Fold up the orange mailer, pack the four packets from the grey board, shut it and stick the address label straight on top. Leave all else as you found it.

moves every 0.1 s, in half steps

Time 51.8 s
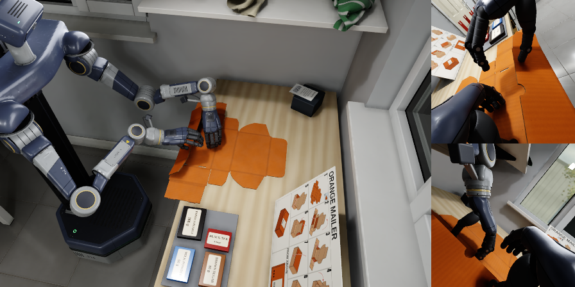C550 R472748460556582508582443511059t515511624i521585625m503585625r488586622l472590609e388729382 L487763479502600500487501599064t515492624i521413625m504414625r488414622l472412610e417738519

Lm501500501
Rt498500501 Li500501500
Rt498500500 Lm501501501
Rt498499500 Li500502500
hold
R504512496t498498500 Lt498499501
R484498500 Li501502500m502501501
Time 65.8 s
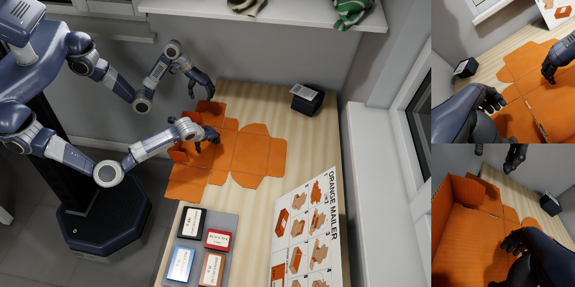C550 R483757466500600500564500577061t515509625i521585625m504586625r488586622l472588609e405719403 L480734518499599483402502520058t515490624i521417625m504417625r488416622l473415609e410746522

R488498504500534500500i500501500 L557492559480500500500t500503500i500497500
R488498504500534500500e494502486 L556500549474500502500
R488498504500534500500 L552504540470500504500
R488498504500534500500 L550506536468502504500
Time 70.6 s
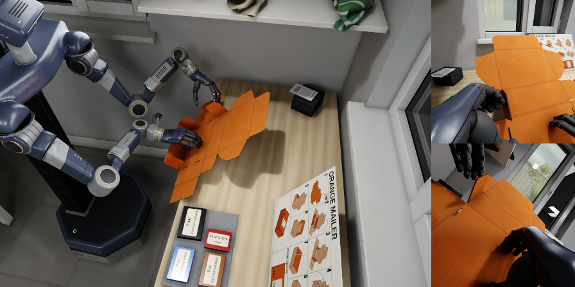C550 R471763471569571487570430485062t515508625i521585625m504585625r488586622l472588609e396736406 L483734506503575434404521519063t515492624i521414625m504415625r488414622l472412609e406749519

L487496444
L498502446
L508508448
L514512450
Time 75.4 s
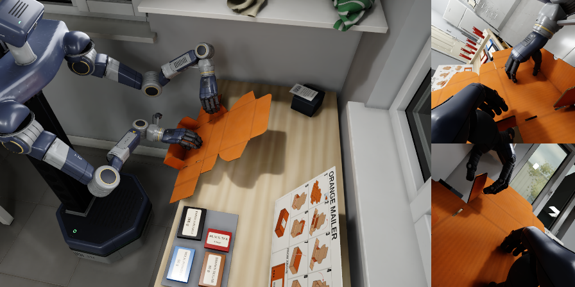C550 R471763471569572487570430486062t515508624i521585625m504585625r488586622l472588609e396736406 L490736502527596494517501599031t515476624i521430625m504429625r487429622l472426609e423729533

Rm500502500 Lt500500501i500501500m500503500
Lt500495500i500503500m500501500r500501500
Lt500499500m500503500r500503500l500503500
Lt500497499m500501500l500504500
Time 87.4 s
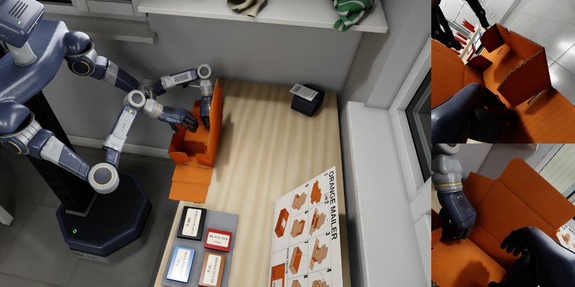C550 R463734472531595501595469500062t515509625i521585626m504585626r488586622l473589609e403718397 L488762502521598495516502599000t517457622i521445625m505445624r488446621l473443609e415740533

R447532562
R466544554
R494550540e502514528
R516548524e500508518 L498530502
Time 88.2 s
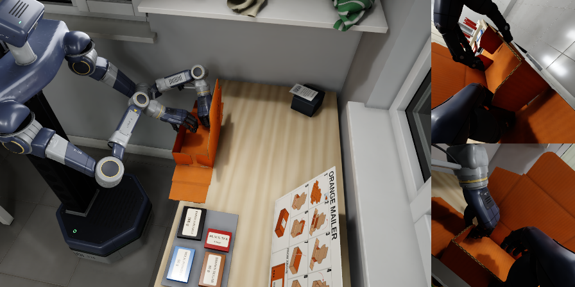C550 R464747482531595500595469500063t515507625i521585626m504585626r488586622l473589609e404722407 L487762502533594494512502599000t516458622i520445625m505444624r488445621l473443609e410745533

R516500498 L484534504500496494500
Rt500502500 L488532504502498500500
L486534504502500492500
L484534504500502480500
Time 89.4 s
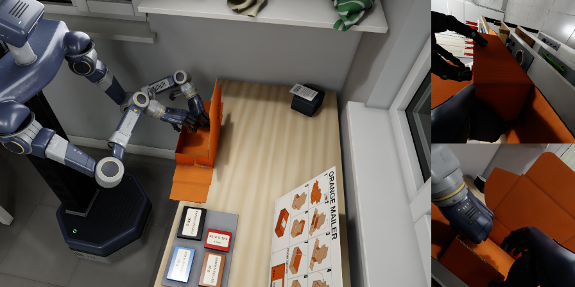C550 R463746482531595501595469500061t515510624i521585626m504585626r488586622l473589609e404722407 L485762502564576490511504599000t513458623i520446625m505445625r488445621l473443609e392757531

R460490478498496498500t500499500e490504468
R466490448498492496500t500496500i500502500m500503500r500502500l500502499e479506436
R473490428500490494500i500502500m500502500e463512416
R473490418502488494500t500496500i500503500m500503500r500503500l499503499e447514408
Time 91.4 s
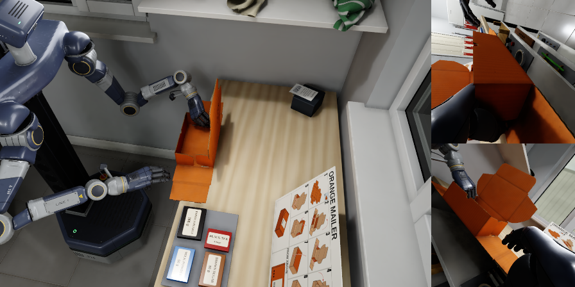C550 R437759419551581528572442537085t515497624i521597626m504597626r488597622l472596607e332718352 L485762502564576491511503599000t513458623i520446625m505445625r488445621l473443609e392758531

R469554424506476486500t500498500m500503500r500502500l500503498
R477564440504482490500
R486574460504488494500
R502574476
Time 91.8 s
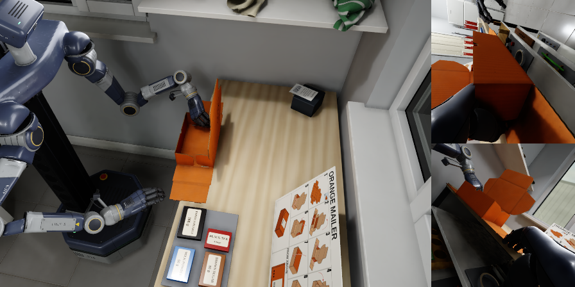C550 R433774407553576537563435543088t515495624i521598626m504599626r488599622l473595607e328714351 L485762502564576491511503599000t513458623i520446625m505445625r488445621l473443609e392758531

R518566486500498500500
R536540492
R546514494
R532502498
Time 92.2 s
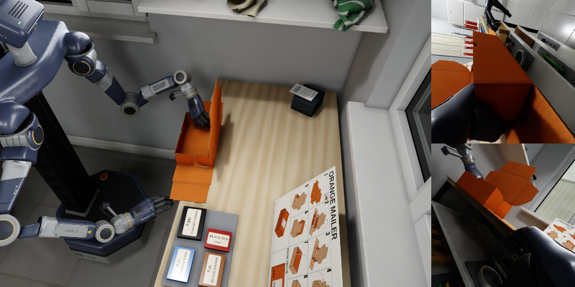C550 R441781405553576537563435543088t515495624i521598626m504599626r487599622l473595607e336719353 L485762502564576491511503599000t513458623i520446625m505445625r488445621l473443609e392758531

hold
hold
hold
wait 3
R500498504
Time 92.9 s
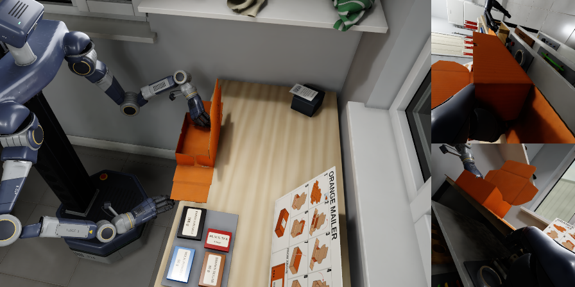C550 R441781405553576537563435543088t515495624i521598626m504599626r488599622l473595607e337720353 L485762502564576491511503599000t513458623i520446625m505445625r488445621l473443609e392758531

hold
hold
hold
Re494508504 Lt506472486i500515494m500506497r500503499l500501500
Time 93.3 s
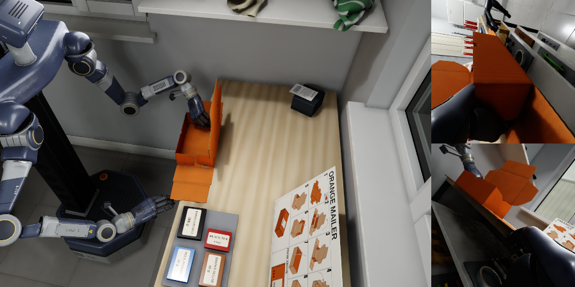C550 R441781405553576537563436543088t515495624i521598626m504599626r488599622l473595607e337720353 L485762502564576491511503599000t513458623i520446625m505445625r488445621l473443609e392758531

Re484520510 Lt506470484i500517493
Re480528514 Lt506469483i500518492m500508496
Re480528516 Lr501504499l500501500
Re480528516
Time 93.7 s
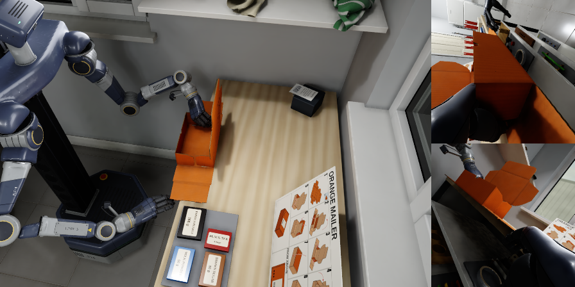C550 R441781405553576537563436543088t515495624i521598626m504599626r488599622l473595607e333725356 L486762502565576491511503599000t515458623i522446625m504445624r488445621l473444609e392757531

Re482530518
Re482530520
R502480502498498500500e488512510
R506454500498496502500e500480488
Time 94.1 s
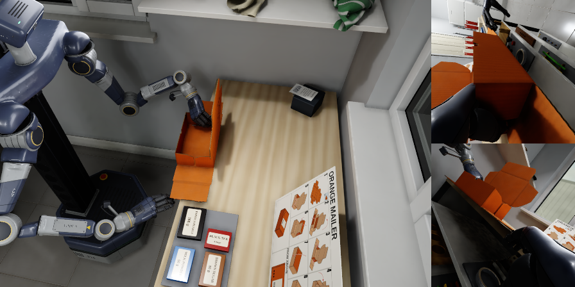C550 R441778405553577537563436544088t515495624i521598626m504598626r488599622l473595607e329730359 L486762502565575490511504599000t515458623i522446625m504446624r488446622l473445609e392758531

R508436502498494502500e514452470
R512428506498492502500e522436464 Lr500504498l500502499
R516422510496488506500e536424464
R520418516494482508500m500501499e550412466
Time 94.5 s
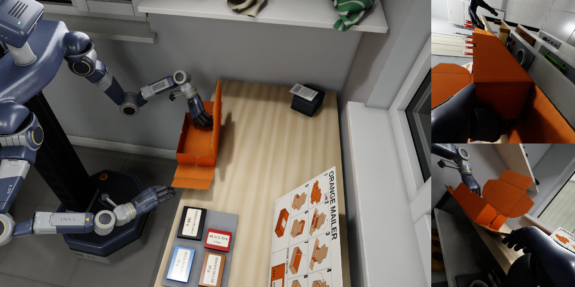C550 R444762406547580539561439551088t515495624i521598626m504598626r488599622l473595607e334716352 L486762502565575490510504599000t515458623i522446625m504446624r488446621l473446609e392758531

R526418528494478508500e564408475
R530422538494478508500e570408485
R534430546492474508500
R540436552490470508500m500502500 L492534504
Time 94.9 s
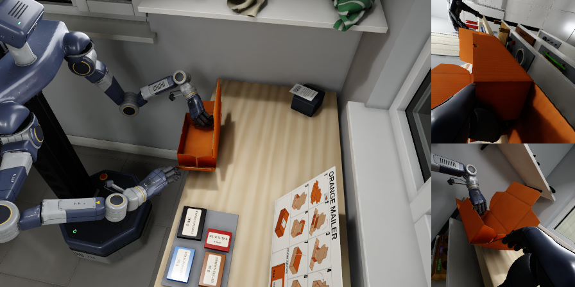C550 R450745414533584542553446566088t515495624i521598626m504598625r488599622l473595607e351696348 L486762502565575491510503599000t515458623i522447625m504446624r487447621l473446608e392758531

R545446560488470508500m500502500
R549458566486470508500m500501500
R549470568486468508500i500502499m500499500
R549482566486468508500m500499500
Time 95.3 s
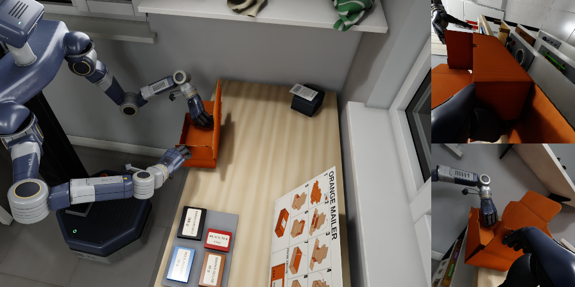C550 R460737428518590539538457582088t515495624i521597626m504599625r488599622l473595607e373682356 L486762502565575491510503599000t515458623i522447625m504446624r487447621l473446608e392758531

R549496566486468506500i500503499
R551506566486468504500t500501500i500501499m500499500l499502499
R542510552490476502500t500503500i500498500r500498500
R526512530494488500500t500510502i500495501m500497501r500495500l499499500
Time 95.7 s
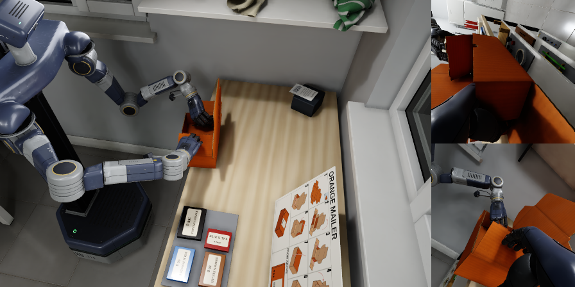C550 R469738440508594534521465591084t515497625i521595625m504598625r488598622l473595607e393682372 L486762502565575491510503599000t515458623i522447625m504446624r487447621l473446608e392758531

R516512514498496500500t501520501i499491501m500493500
R514512510t501530499i499485501m500490500r500494500l500499501
R516514508
R514516508498500500500t501524494i500484498m500489499r500495500l500499501
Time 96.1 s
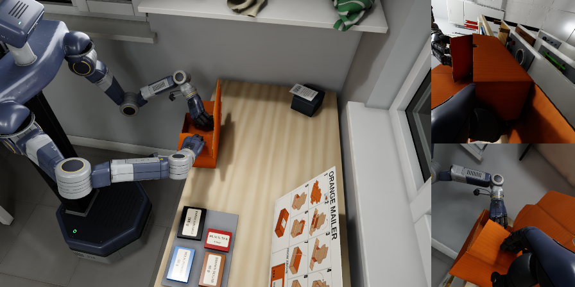C550 R472740442507594534519465592043t516526624i521581626m504588625r488591622l473592608e397684376 L486762502565575491510503599000t515458623i522447625m504446624r487447621l473446608e392758531

R510518504t499483500i500505499m500498500r500496500l500497501
R508522500t499482501i501505499m500497500r500493500l500496501
R506524498t499478502i500512500m500502501r500497500l499500500
R506524500t500495500i500506500m500497501r500495500l499499500
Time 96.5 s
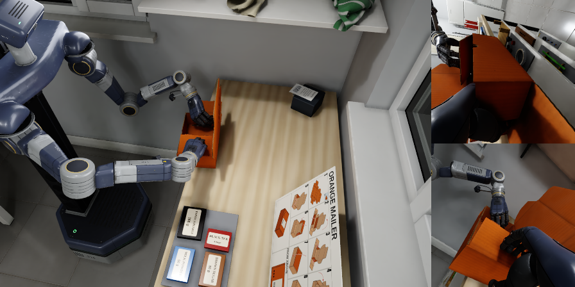C550 R474744441507594534519465592059t515511625i521584625m504585625r488585622l473587610e398687377 L486762502565575491510503599000t515458623i522447625m504446624r487447621l473446608e392758531

R504526502t500497500i500507500m500500501r500500499l500499500
R502530502t500500499i500501500m500499500r500499500l500502499
R502528506t500503500i500498500l499502499
R504524514496500500500t500508499i500493500m499498499r500497500l499501498
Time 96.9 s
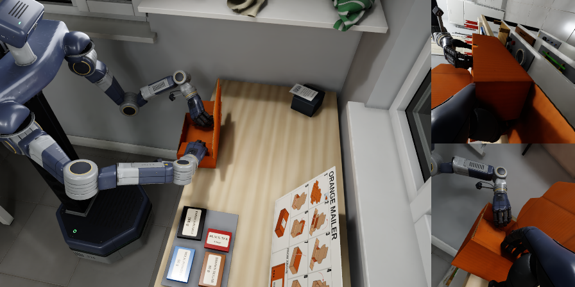C550 R474749442507594534519465592059t515511624i521586625m505585625r488584622l473583611e399690378 L486762502565575491510503599000t515458623i522447625m504446624r487447621l473446608e392758531

R504518526492500502500r500495500l499498499
R504512534488502502500r500496500
R504512532482502500500t500505500i500496500m500496500r500496500l500498499
R502518524476500496500i500496500m500495500r500499500l500497499
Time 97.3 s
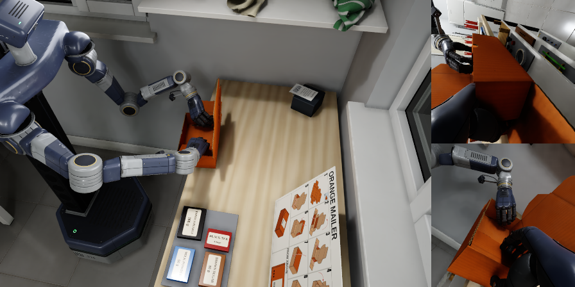C550 R475751448507597524519475595048t515519624i521580625m504583624r488579622l473581609e402688382 L486762502565575491510503599000t515458623i522447625m504446624r487447621l473446608e392758531

R502522514474498492500t500504500r500499500l500497500
R500524506474500490500t500504500i500497500m500496501r500499500l500497500
R500524502476500490500t501506499i500497500l500497500
R500522500478500488500i500496500l500497500
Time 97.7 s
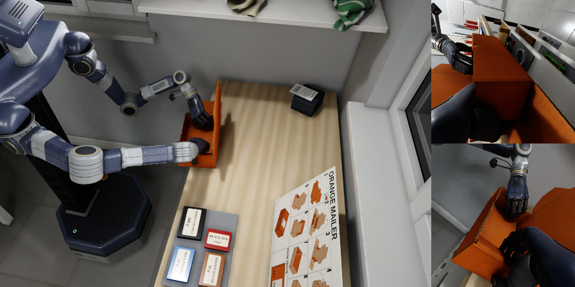C550 R476755448515599506517491598042t515521624i521578625m504579625r488578622l473577609e403682386 L486762502565575491510503599000t515458623i522447625m504446624r487447621l473446608e392758531

R500518498482500488500t501505499m500498500r500499500l500497500 L494530504
R500516498488500490500t500505500i500496500m500497500 L496522502
R500516496490500490500t500506500i500496500m500496500r500499500l500498500 L498514502
R500514494492500490500t500507499i500495499m500496499r500499500l500498500 L500508500
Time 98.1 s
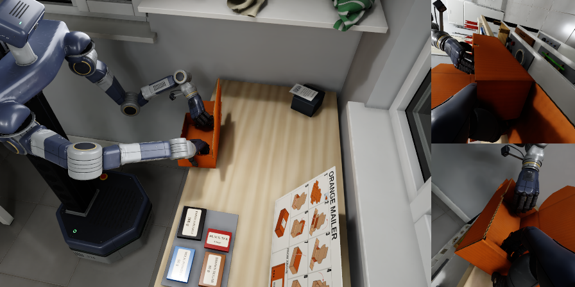C550 R476758448523597497517499599035t515525624i521575625m504575625r488578622l473574609e403678386 L486761502564576491511503599000t516458623i523446625m504446624r487447621l473446608e393758531

R500512494494500492500t500509498i500494499m500496499r500498500l500497500 L500506500
R500510494498498492500t500509498i499494499m500496499 L498506500
R502510492502498494500t501509499i499495500r500498500l500498500
R504508492506498494500t501509499i499495500m500497500r500498500l500498500
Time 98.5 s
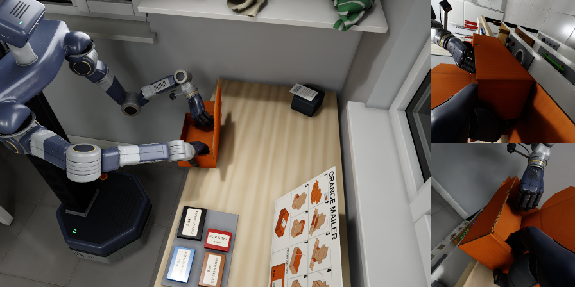C550 R477760446528596497515498599026t515530623i521571625m504571624r488576622l473571609e402679385 L486761502564576491511503599000t516458623i524446625m504446624r487447621l473446608e393757531

R504508494506498494500t501509498i500493499m500497500l500498500
R504510492506498494500t501511497i500491498m500495499r500498500l500497500
R502510492506498494500t501512497i500490498r500498500 L498506500
R502508492508498494500t501512497m500495499r500497499
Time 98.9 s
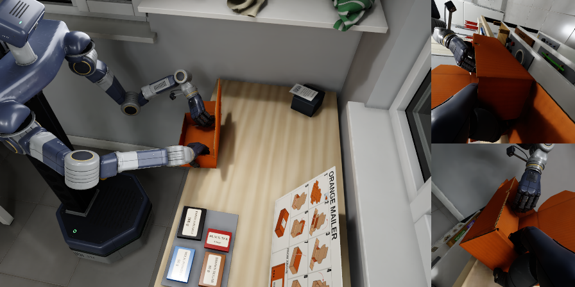C550 R477760446532595503513493599023t516532623i521570625m504570624r488573622l473568609e401683381 L486761502564576491511503599000t516458623i524446625m504446624r487447621l473446608e393757531

R502508492510496492500t501513496i500489498m500494499
R500506494512496492500t501514496r500497500l500499500
R500506494514496494500t501514495i499488497m500493498
R500504494520494496500t501515495i499486497l500499500
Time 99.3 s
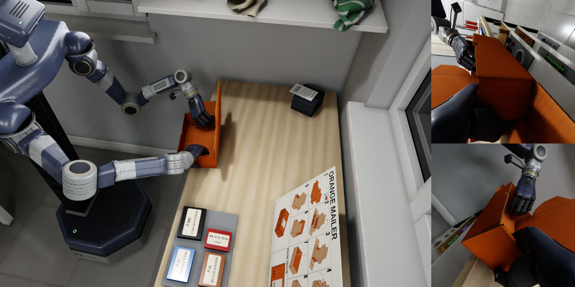C550 R477760445536592514509482598022t516533622i521570625m504570625r488570621l472568609e398689377 L486761502564576491511503599000t516458623i524446625m504446624r487447621l473446608e393757531

R500502494518494496500t501516495m501492498r500497500
Rt501516495i500485496m501491497l500498500
Rt501517495i500484496r500496499
Rt501518494r500496499
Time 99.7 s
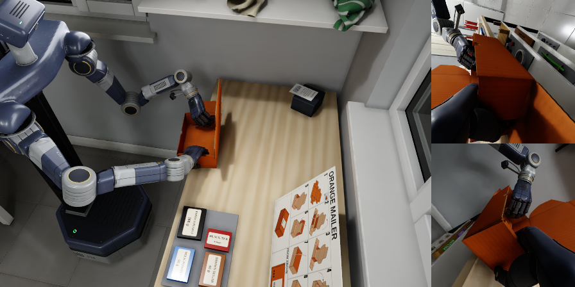C550 R477760445536591519506477597017t516535622i522567625m504568625r488568621l472567609e396694375 L486761502564576491511503599000t516458623i524446625m504446624r487447621l473446608e393757531

Rt501518493l501497499
hold
Rt501521492i499485495m500491497r500497500
Rt501522492i499485495
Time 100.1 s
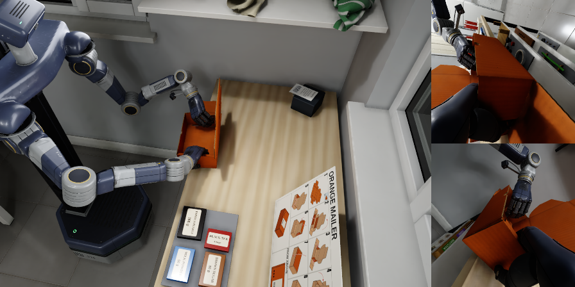C550 R477760445537591519506477597014t516536622i522564625m504565624r488566621l473567609e396694375 L486761502564576491511503599000t516458623i524446625m504446624r487447621l473446608e393757531

Rt501523491i499484495m500491497
Rt502524490r500496499
Rt501523490l500497500
Rt501523490i499488496m500493498r500497499
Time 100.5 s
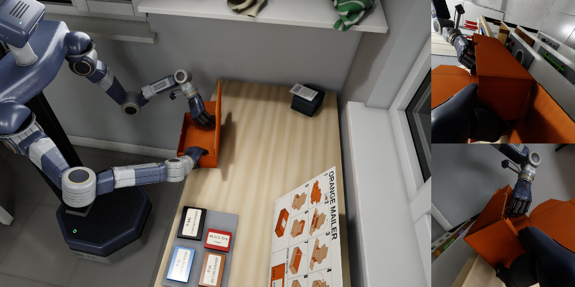C550 R478761444537591519506477597006t516539621i521559624m504561623r488563621l473566609e396694375 L486761502564577491511503599000t516458623i524446625m504446624r488447621l473446608e393757531

Ri499488496l500497500
Rr500497500l501496500
R504498506504496500500t502522490m500494498
R510498502512488498500
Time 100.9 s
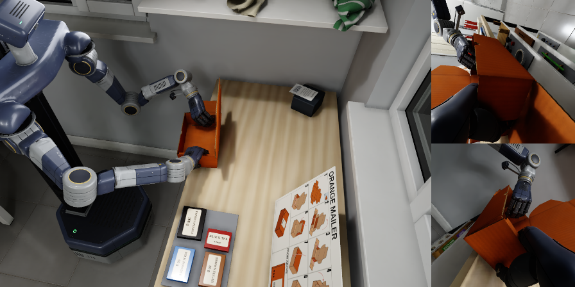C550 R478761444536591522504475597004t516539622i521558624m504560623r487562621l472565609e396695375 L486761502564576491511503599000t516458623i524446625m504447624r488447621l473446608e393757531

R510498500514486498500t502523490i499490496r500497499l501496499 Lt502469484i496519491
hold
Rl501496499
R498498502
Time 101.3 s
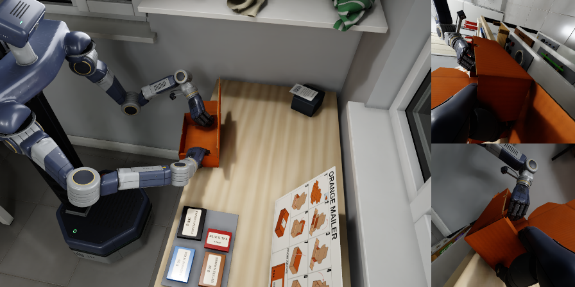C550 R479761444535590526499473596005t515539622i520558624m504559623r487561621l472564609e397698377 L486762502563577491511503599000t515457623i518445625m504446624r488447621l473446608e393757531

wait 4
R498496502 Lt503472485i502521490r500502500
R496496502
hold
hold
R496504502504500494500 L500510500
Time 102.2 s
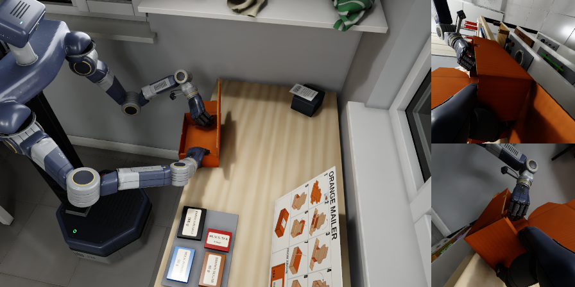C550 R479760444535590526499473596005t515539622i520558624m504559623r487561621l472564609e397698377 L486762502563577491511503599000t515457623i519445625m504446624r487448621l473446608e393757531

R496510502502500490500t500517493i500494498m501496498 L500516500t502477489i501517493m501505498l500499501
R496518502498500490500t499512496i500497499m501497499l501497499 L502520500t501482492i501515494m500504498
R496526504496500490500t499509498i501499500m500498499r501499500 L502526500t501485494i500513495m500503499r500501500
R496530504496500488500t499506498i501500500m500499499 Lt501486494i499510496m500502499
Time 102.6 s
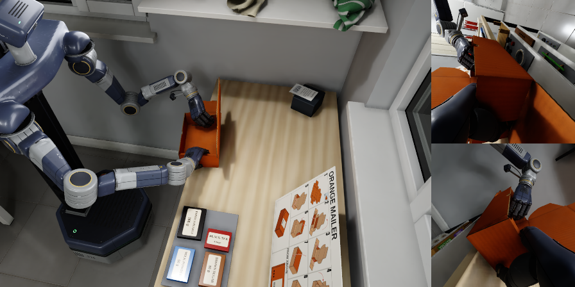C550 R479761444542588523499475597005t514539622i521558624m504559624r487561621l472564609e396699375 L486762502564576491511503599000t515458623i521445626m504446624r487448621l473445609e393757531

R496534502498500488500t501506499l501498500 Lt501487495i499509497l500501500
R498530502498500494500t503508497i500498499m500501500l501500500 L502526500t502488495m500501499
R498530502t503507498m500501501 Lt501489496i500508497
Ri499499500
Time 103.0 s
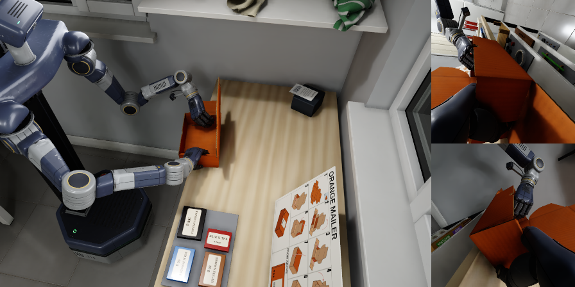C550 R479762444545587522500476597006t513538622i521558624m504561624r488561621l472565609e396699375 L486762502564577490511503599000t515459623i520445625m504446624r487448621l473446609e393757531

Lt501489497
Rt503506498l501500500 Lt501490497i500507498
hold
Rt503505499
hold
R498528502496498496500t503508498i500498499 Lt501488495i500508497r501501500
